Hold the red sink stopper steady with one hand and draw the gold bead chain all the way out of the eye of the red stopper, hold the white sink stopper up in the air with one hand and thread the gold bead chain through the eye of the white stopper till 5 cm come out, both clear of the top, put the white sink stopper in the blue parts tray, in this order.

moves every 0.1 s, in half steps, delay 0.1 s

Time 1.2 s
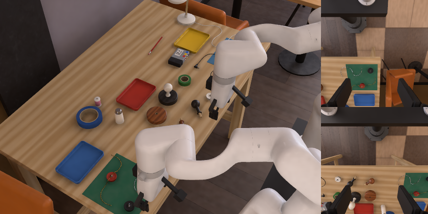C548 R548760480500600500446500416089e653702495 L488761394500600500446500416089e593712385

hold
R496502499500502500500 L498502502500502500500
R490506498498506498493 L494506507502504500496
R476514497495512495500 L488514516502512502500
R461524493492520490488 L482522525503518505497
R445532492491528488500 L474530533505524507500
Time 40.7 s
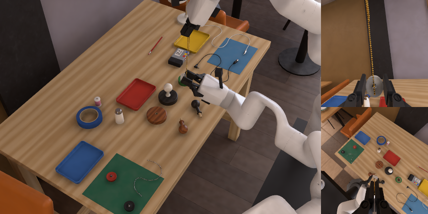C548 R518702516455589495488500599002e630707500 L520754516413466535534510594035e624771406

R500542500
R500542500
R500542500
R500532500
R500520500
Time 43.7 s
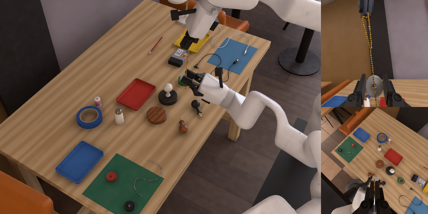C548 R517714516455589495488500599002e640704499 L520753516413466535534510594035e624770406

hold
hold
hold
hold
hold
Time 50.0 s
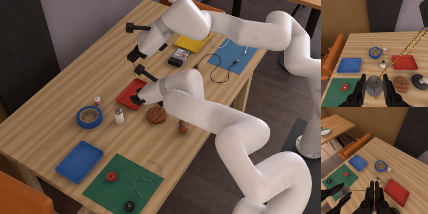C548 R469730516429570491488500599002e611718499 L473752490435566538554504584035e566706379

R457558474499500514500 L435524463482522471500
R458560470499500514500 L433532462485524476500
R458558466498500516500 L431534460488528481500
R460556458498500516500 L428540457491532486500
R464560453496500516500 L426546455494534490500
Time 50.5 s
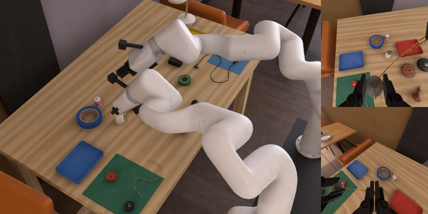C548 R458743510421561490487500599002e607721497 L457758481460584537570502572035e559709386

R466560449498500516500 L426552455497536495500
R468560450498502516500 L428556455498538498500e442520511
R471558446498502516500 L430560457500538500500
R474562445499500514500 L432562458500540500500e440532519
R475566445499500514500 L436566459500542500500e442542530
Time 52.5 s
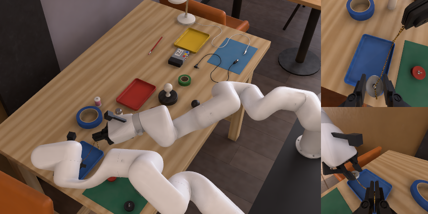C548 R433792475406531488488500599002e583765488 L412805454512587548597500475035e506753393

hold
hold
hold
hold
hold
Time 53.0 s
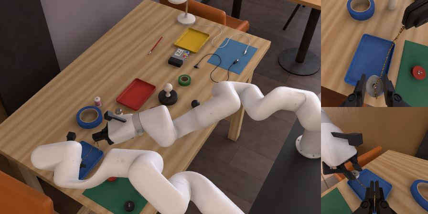C548 R433793475406532488488500599002e583765488 L412805454512587548597500475035e506753393

hold
hold
hold
hold
hold
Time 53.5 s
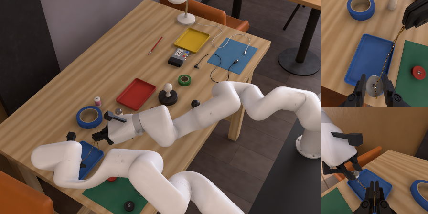C548 R433792475406532488488500599002e583765488 L412805454512587548597500475035e506753393

hold
hold
hold
hold
hold
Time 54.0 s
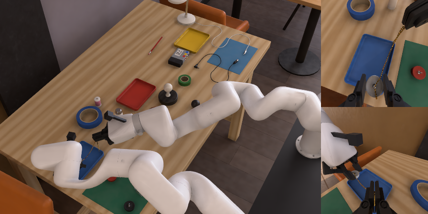C548 R433792475406532488488500599002e583765488 L412805454512587548597500475035e506753393

hold
hold
hold
hold
hold
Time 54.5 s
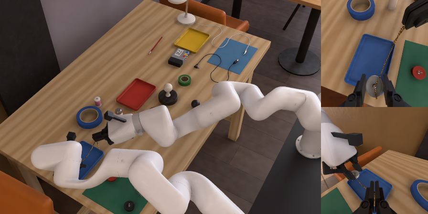C548 R433792475406532488488500599002e583765488 L412805454512587548597500475035e506753393

hold
hold
hold
hold
hold
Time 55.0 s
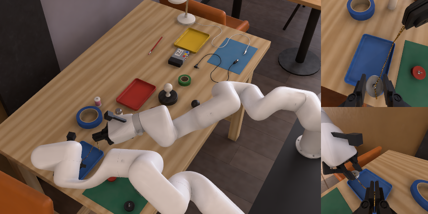C548 R433792475406532488488500599002e583765488 L412805454512587548597500475035e506753393

hold
hold
hold
hold
hold
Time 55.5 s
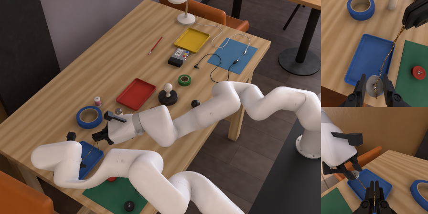C548 R433792475406532488488500599002e583765488 L412805454512587548597500475035e506753393

hold
hold
hold
hold
hold
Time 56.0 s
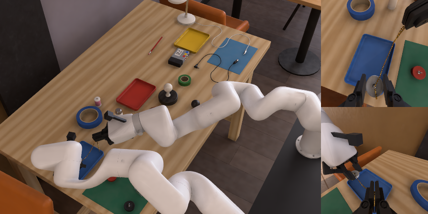C548 R433792475406532488488500599002e583765488 L412805454512587548597500475035e506753393

hold
hold
hold
hold
R500504502 L500504502
R500510502 L501510504
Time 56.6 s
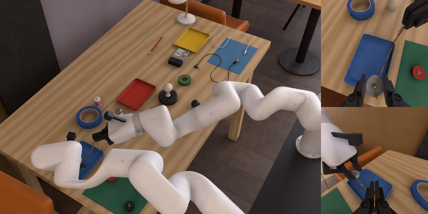C548 R433792475406532488488500599002e583765488 L412805454512587548597500475035e506753393

R498520502 L502522511
R498526500 L503530515
R498530500 L504536519
R500532500 L504534519
R498534500 L503528521
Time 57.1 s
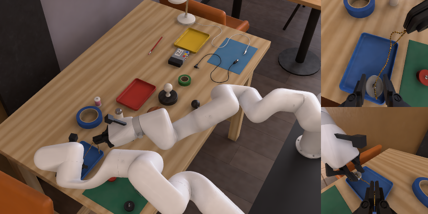C548 R433798476406532488487500599002e583769488 L413811457512587548597500475035e506755395

R498532500 L503526523
R498534498501500496500 L503522523500502500500
R500534500499500494500 L503516521
R500530498500500492500 L501510513
R502530500502500492500 L501508506
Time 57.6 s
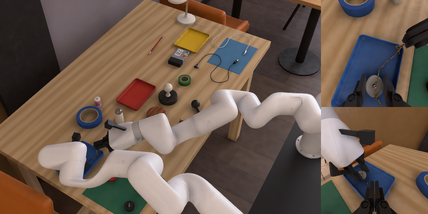C548 R432806475407534488487500599002e583775487 L414817462513587548597500474035e506760396

R500524502502500492500
R500516500 L500506500
R500506500
hold
R500502500 L500500500
hold
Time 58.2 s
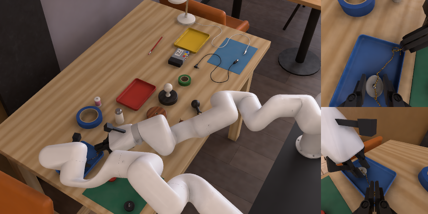C548 R432810476408538488488500599002e583778486 L414818463513587548597500474035e506761396

hold
hold
hold
R500500500500500500510 L500500500500500500506
R500500500500500500508
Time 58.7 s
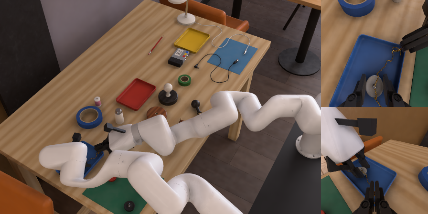C548 R432810476408538488488500599002e583778486 L414818463513587548597500474035e506761396

hold
hold
R500500500500500500506 L500500500500500500508
hold
hold
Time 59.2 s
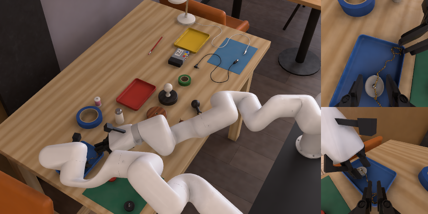C548 R432810475408538488488500599012e583778486 L414818463513587548597500474050e506761396

hold
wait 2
R502496502 L500496500
R503488503 L500486500
R511472505500500500514 L502470498500500500508
R522452503 L508450494
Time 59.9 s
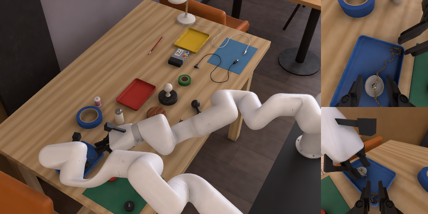C548 R433809476408538489488500599016e583776486 L414816463513587548597500474050e506761396

R536432502500500498529 L519434488500500500512
R551420503 L536422477
R562416506500500498508 L553418467500500500506
R567418505 L563422459
R559428503 L558432460
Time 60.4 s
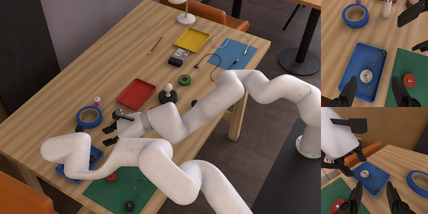C548 R444792477408538489488500599050e587751493 L421799458512587549597501474071e514745399

R543450501 L546448469
R526476504 L529468482
R511494505 L514488493
hold
hold
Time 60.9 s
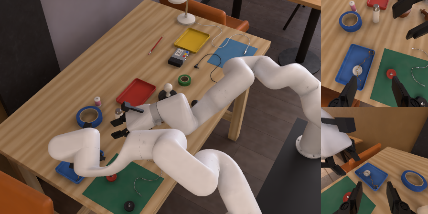C548 R451783477408539489488500599050e594736497 L429790452513587548597500474071e525732399

hold
L500500500
L500500500
hold
hold
